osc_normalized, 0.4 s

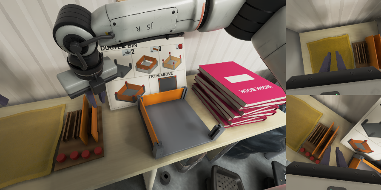R 473 57 143, 33 12 -94, 44 -90 5, 20. L 535 372 165, 25 1 -97, 2 -100 0, 20. Base. Head -15 42. Camera 151 -22 437, 72 -19 -67, -26 -97 0

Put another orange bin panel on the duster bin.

[0.109, 0.266, -0.053, 0.063, -0.070, -0.415, 0.68, 0.000, 0.000, 0.000, 0.000, 0.000, 0.000, 0.68, 0.000, 0.000, 0.000, 0.000, 0.000]
